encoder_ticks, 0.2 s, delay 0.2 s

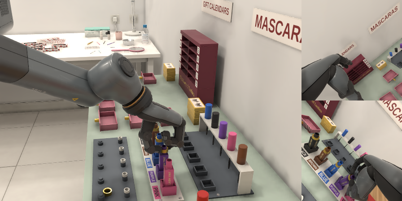R joints 30 85 -64 114 29 -34 57, 547 -337 69, 5 -11 -99, 98 21 2, 6, tips 17 30 107, 25 60 109, 6 44 69, -13 41 61. L joints 67 62 -41 126 63 -98 70, 544 113 392, 0 0 -100, -100 0 0, 96, tips 17 13 122, 29 -106 123, 6 -107 125, -18 -107 121. Torso joints 714. Base. Camera 442 -925 448, 11 91 -39, 99 -12 0
2390,3021,1317,3351,2376,1663,2702,6,17,30,107,25,60,109,6,44,69,-13,41,61,2810,2748,1581,3487,2766,931,2843,96,17,13,122,29,-106,123,6,-107,125,-18,-107,121,714,0,0,2048

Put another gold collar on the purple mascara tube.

2385,3014,1318,3344,2366,1665,2706,2,18,32,107,25,58,108,6,44,69,-13,41,62,2810,2748,1580,3486,2766,931,2843,96,17,13,122,29,-106,123,6,-107,125,-18,-107,121,714,0,0,2048
